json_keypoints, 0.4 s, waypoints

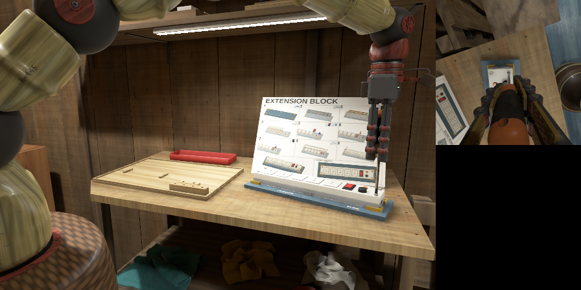R 711 -376 958, 0 0 -100, -100 -3 0, 27. Base. Camera -48 -530 1130, 74 64 -21, 65 -76 -2
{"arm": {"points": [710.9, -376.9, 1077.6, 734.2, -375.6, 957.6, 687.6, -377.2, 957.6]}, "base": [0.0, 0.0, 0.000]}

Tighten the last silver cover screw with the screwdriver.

{"arm": {"points": [713.1, -378.9, 1074.0, 720.3, -385.5, 954.0, 706.4, -371.2, 954.0]}}
